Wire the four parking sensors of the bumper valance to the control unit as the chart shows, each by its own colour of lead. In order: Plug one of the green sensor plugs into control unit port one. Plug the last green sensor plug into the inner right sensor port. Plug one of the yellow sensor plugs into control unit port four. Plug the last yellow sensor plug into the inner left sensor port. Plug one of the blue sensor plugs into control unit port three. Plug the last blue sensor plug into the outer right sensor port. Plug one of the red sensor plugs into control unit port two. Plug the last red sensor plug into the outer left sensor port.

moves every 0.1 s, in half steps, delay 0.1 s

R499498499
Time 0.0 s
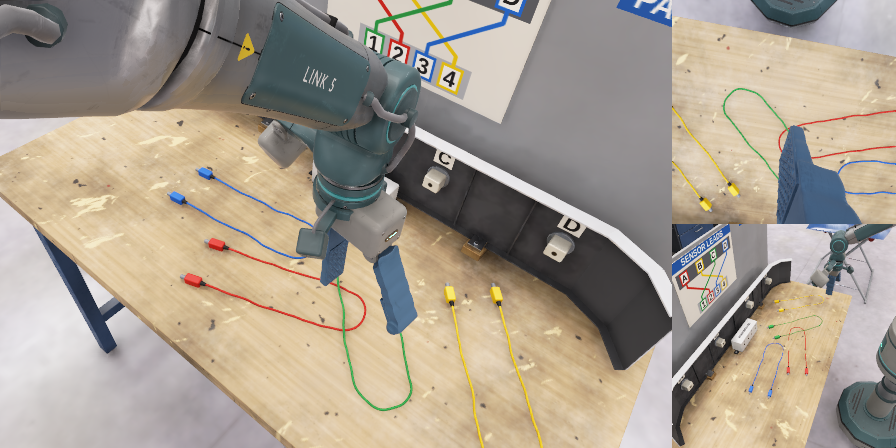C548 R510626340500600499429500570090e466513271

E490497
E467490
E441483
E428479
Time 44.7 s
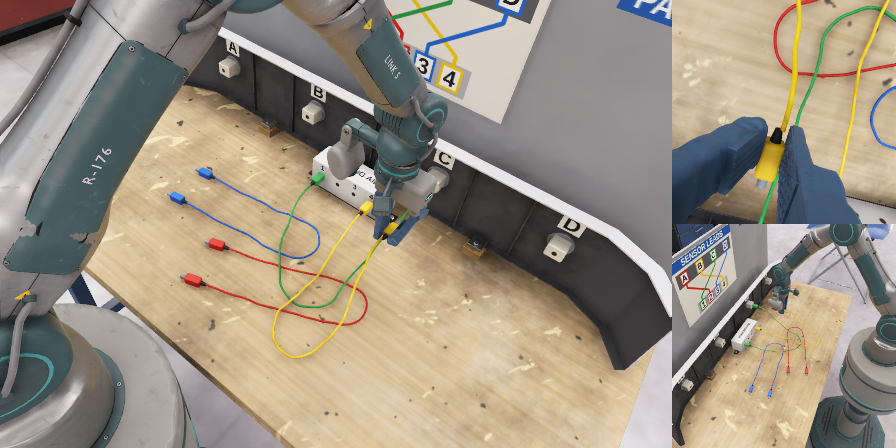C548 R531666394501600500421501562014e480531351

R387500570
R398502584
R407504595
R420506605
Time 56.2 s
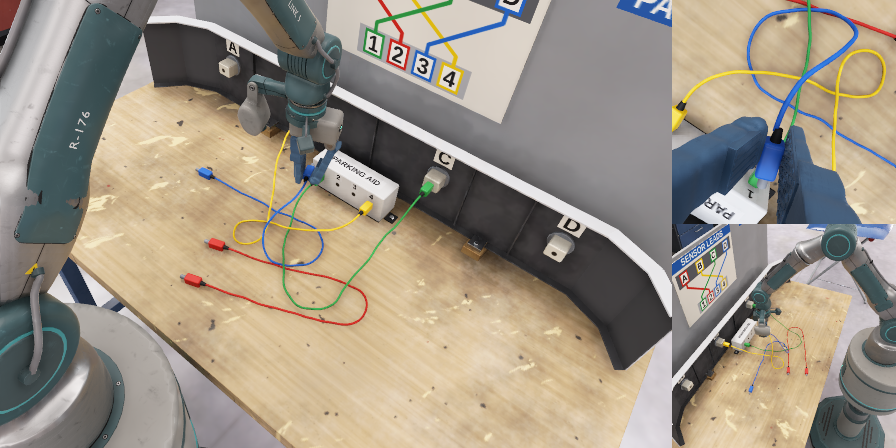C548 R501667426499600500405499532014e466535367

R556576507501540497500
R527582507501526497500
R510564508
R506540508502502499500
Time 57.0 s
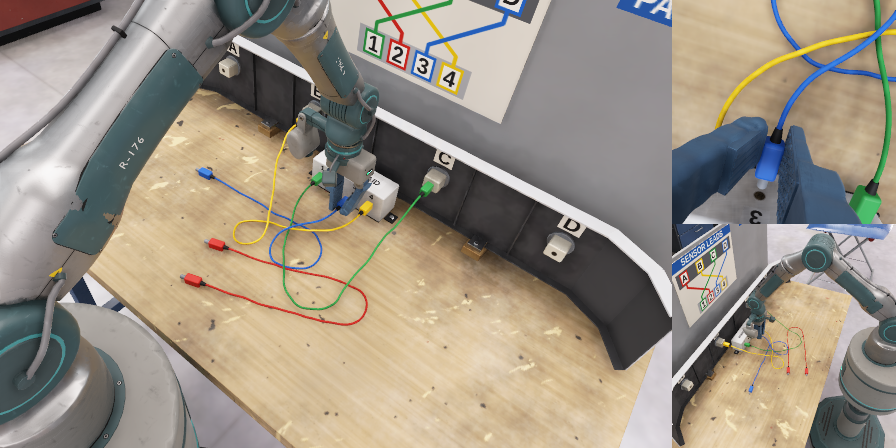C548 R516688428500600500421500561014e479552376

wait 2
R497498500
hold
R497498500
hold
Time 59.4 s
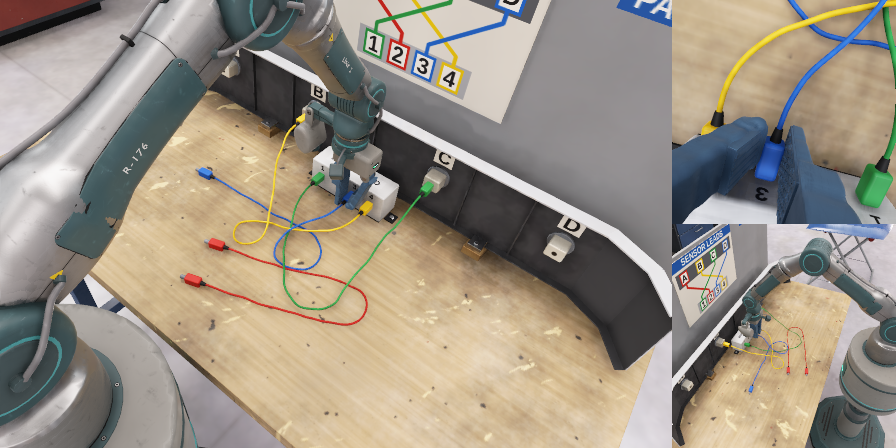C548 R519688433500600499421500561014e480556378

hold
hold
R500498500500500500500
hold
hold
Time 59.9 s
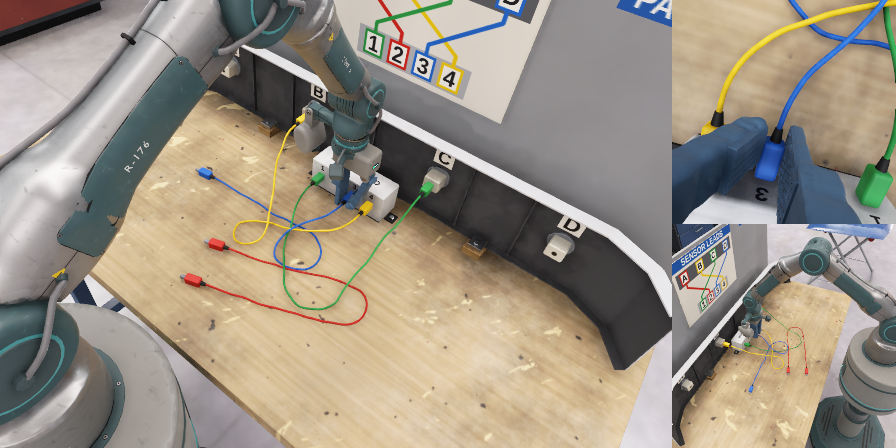C548 R519688433500600499421500561014e480555378

R499498498
R496498495502500499500
hold
hold
R496498495500500500510
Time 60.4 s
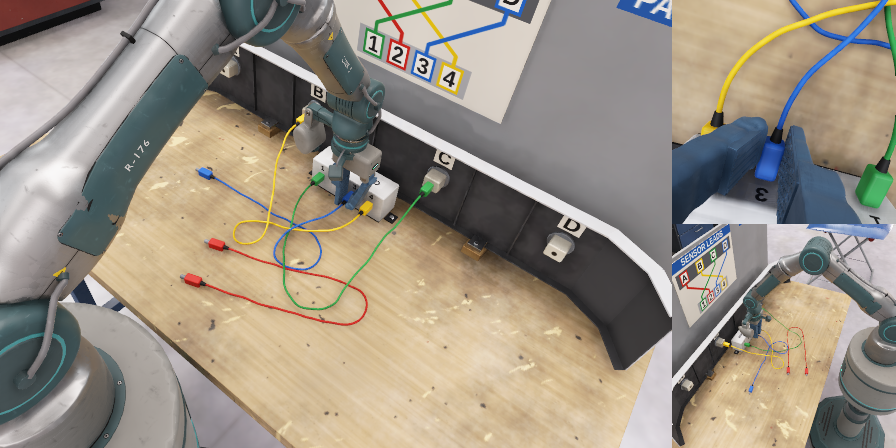C548 R519688433500600500421500561014e480555377

R496498495500500500507
hold
hold
hold
R496492495
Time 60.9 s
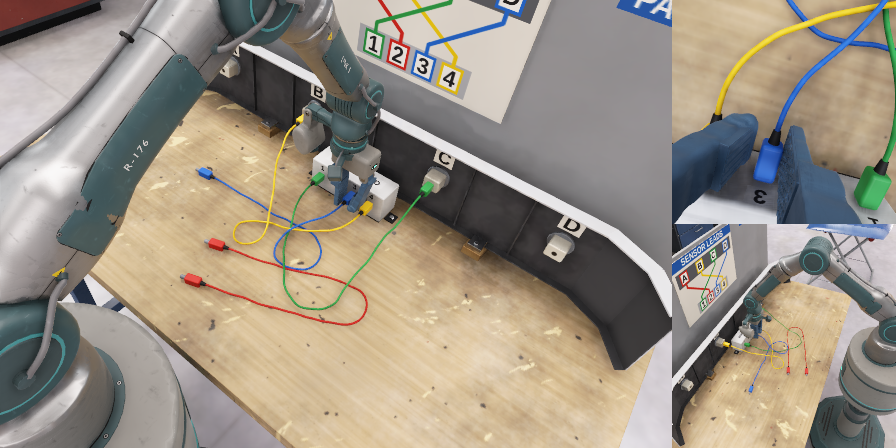C548 R519688432500600500421500561022e480555377

R489480493500498500511
R473452488500494500500
R456426486500486500500
R434420495500466500500
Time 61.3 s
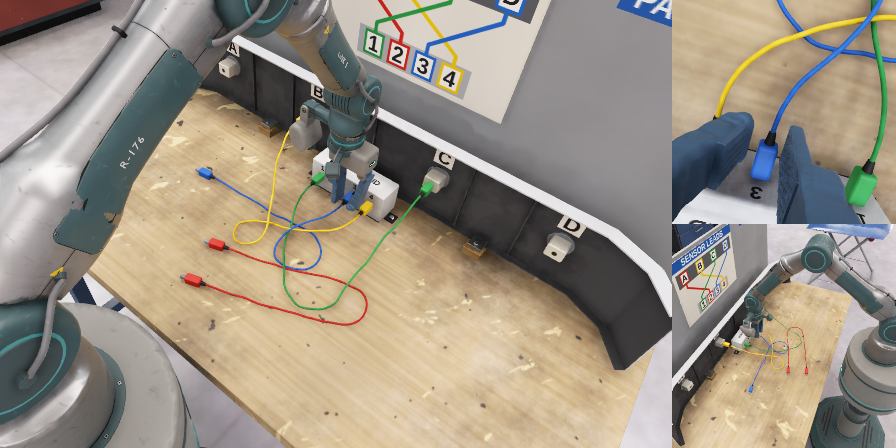C548 R516684431500600500420500559032e477550375

R415430511500444500500
R401444525498432501500
R395456530498428501500
R392476531498428501500
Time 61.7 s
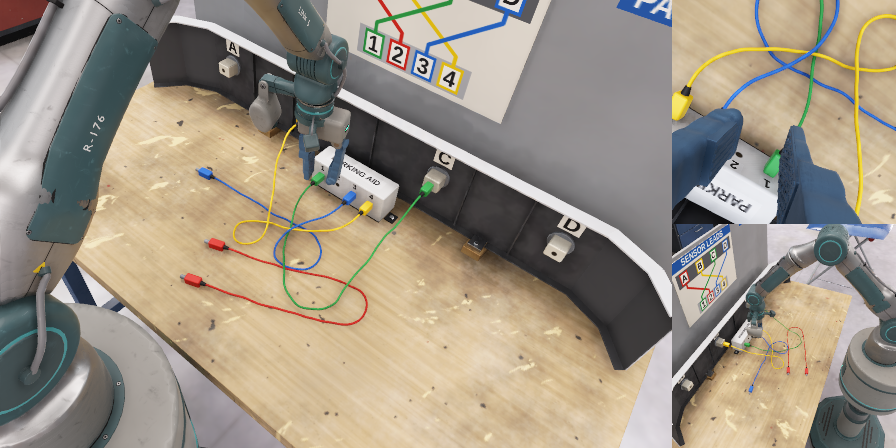C548 R499669433501600501404500527033e465538372

R391492532498430502500
R390510533500430502500
R393524531500430502500
R395536529500430500500
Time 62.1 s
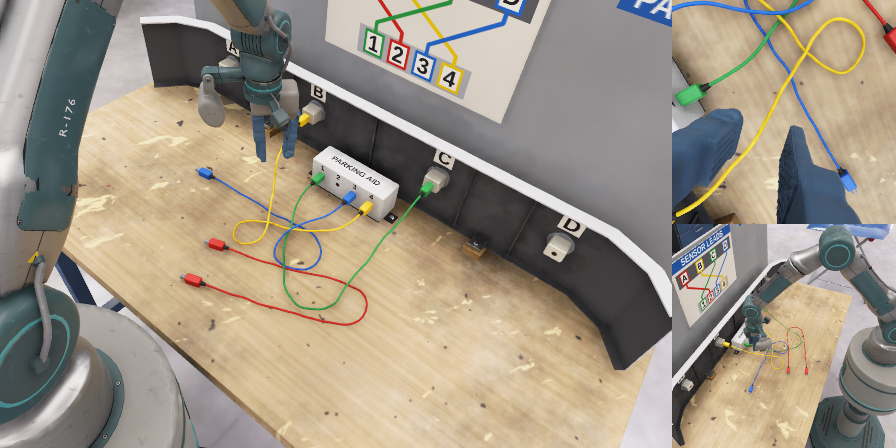C548 R473668441500600500405500468033e451537376

R400544529500430500500
R406554527501432503500
R419560524500436503500
R441556515501450501500
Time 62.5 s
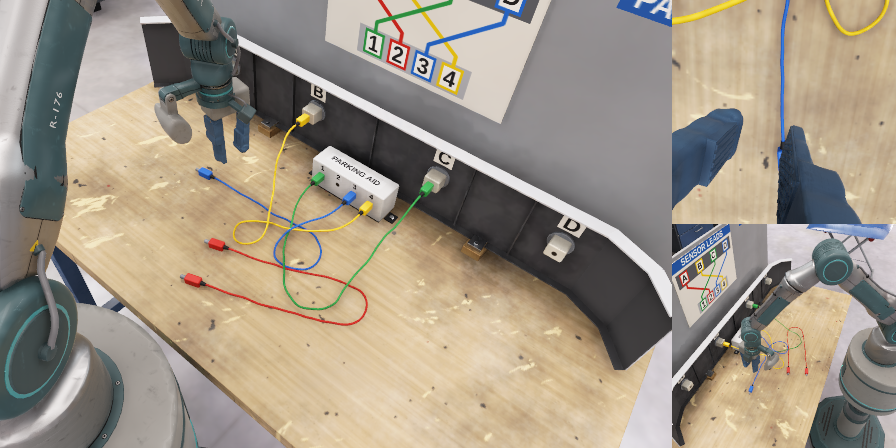C548 R455677446500600499429500430033e443542383

R462546507501468502500
R482528502503484501500
R493512500
R497500499
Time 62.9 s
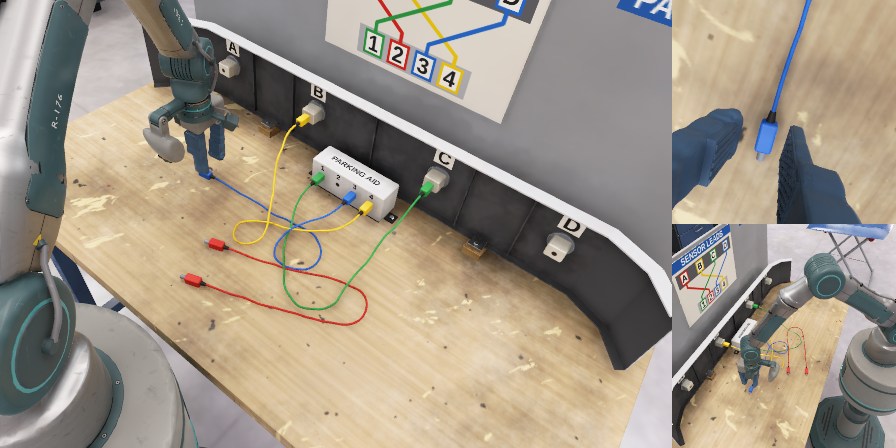C548 R446687449500600500451500413033e439548389

R499498498500500500500
hold
hold
hold
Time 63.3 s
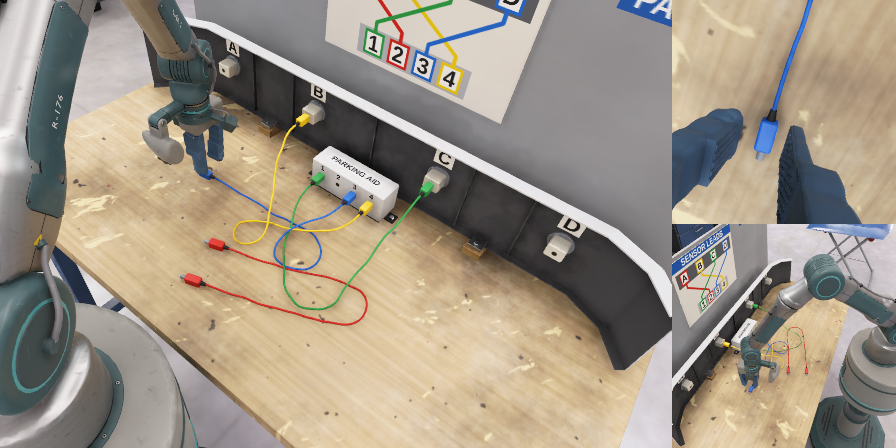C548 R445688449500600500451500413033e439549389

hold
R502496496
hold
R502496496
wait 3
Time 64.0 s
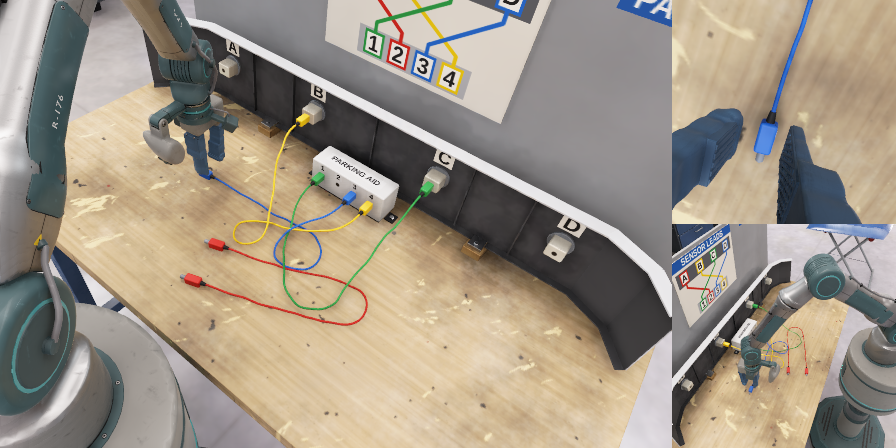C548 R446687449500600500451500413033e439548389

R502506499
R503514501
R502524499501500502500
R502528499
R501522497
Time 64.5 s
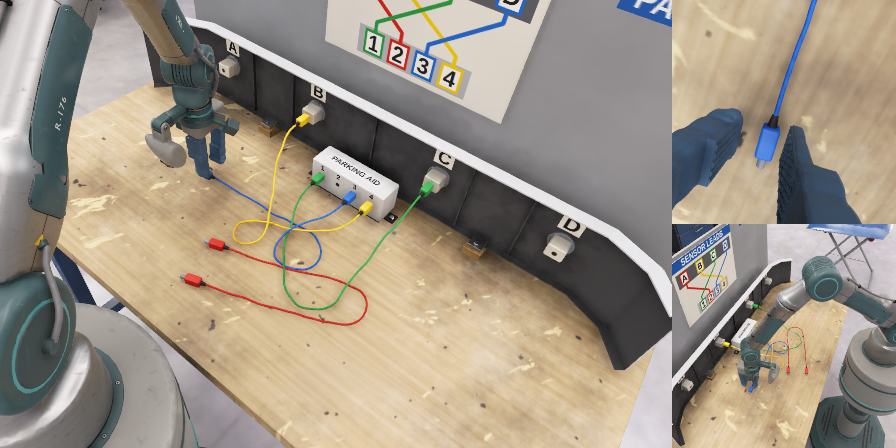C548 R446692449500600500451500413033e440552391

R501512497
R502506499
R504504502
R504502502
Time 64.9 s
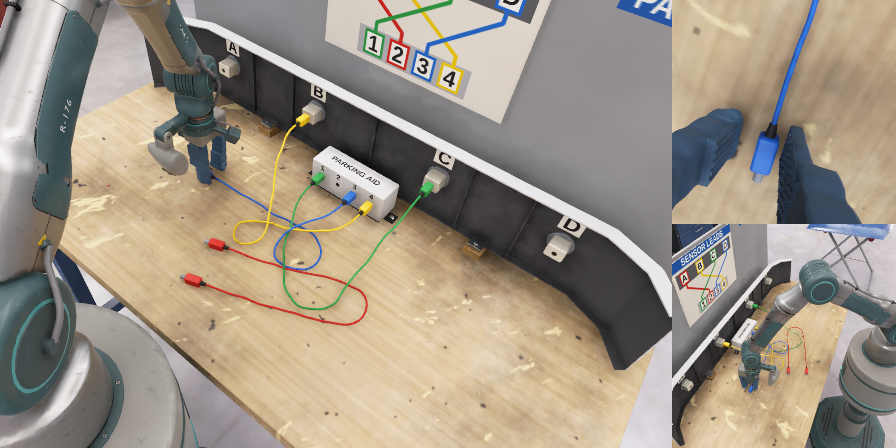C548 R446695450499600500451500413033e440553392

R503500501
hold
R501498497
R501498497500500500467
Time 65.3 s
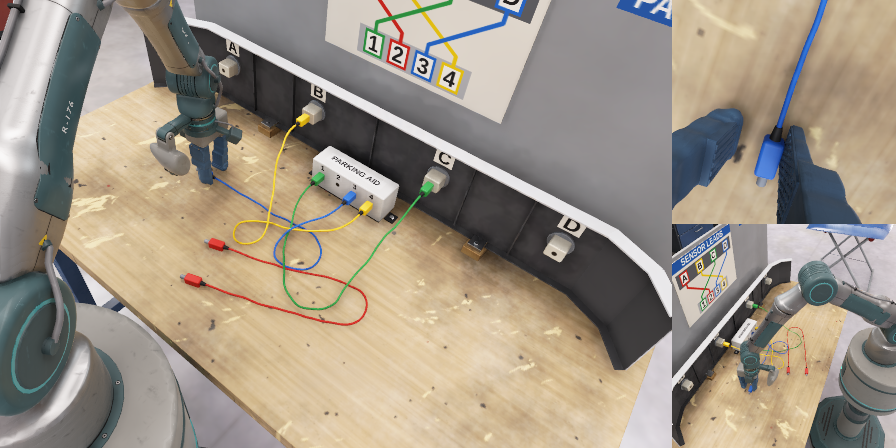C548 R446696450499600500451500413033e440554393

hold
hold
hold
hold
hold
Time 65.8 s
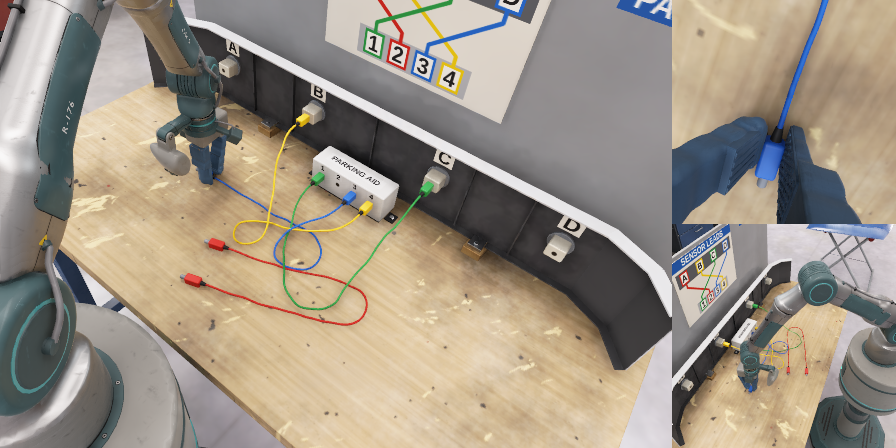C548 R447696450499600500451500413015e440554393

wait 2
R499488494
R499474489
R497442474500506500500
R494418453500514500500
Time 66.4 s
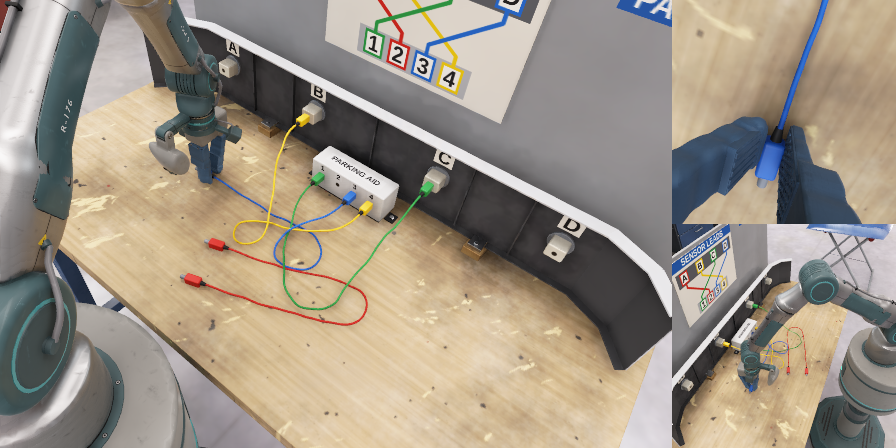C548 R446694450500600500451500413014e440553392

R492420419502522499500
R492438391502528499500
R495460374500528500500
R497478370499528498500
